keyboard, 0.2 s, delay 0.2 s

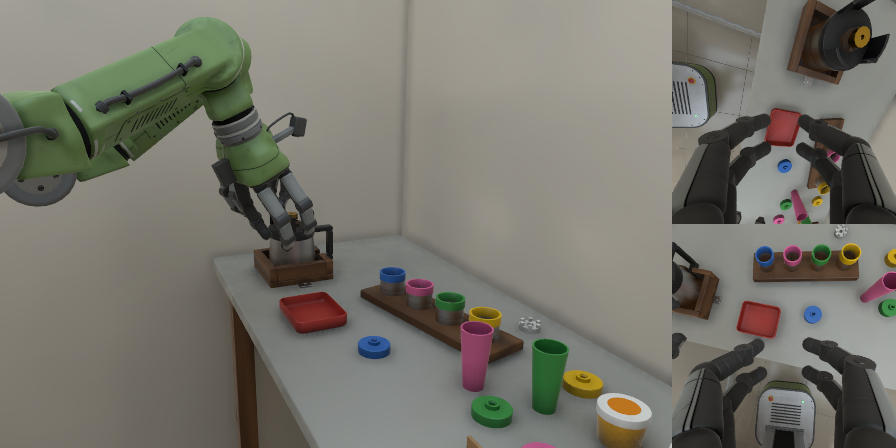R -73 216 749, 31 91 27, 59 3 -81, 42, tips 18 -29 147, 18 29 147, -18 29 147, -18 -29 147. L -126 223 911, 21 97 11, 79 -23 57, 29, tips 18 23 147, 18 -23 147, -18 -23 147, -18 23 147. Base. Camera 1258, 0 27 96, 100 0 0

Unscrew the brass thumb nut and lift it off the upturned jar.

R> a1 f1 k1 q1 x1 L> d1 f1
